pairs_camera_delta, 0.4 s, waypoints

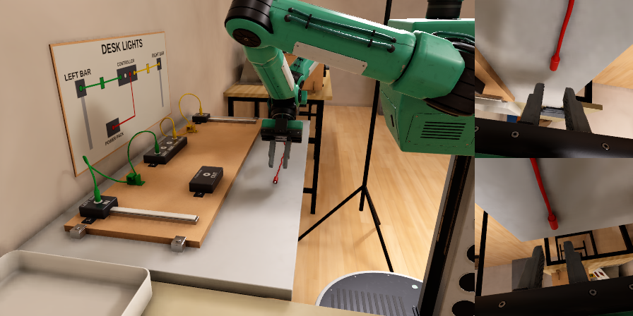R 225 -188 1452, 17 40 90, -97 -7 22, 26. L 109 13 957, -15 92 -37, 98 7 -21, 26. Base. Camera 425, -1 -93 -37

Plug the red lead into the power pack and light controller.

R: position x=-3 y=+36 z=+18 rotation rx=-0.2 ry=-0.8 rz=-0.6 | L: position x=-4 y=+37 z=+18 rotation rx=-0.5 ry=-0.4 rz=-0.5 | base forward=+0 left=+0 turn_left=+0.0
